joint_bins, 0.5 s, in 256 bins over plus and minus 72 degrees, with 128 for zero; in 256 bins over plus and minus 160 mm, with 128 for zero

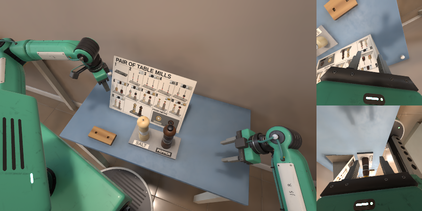R joints 72 71 -63 107 -63 95 -78, 482 -342 182, -22 45 -86, -90 -44 0, 60. L joints 86 64 -73 131 -86 98 -136, 440 266 193, 8 -4 -100, 39 92 0, 48. Torso joints 572. Base. Camera 158 -213 806, 46 28 -84, 57 -82 4

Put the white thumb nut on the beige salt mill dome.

128 128 128 128 128 128 128 138 117 141 126 110 114 118 128 111 128 128 128 128
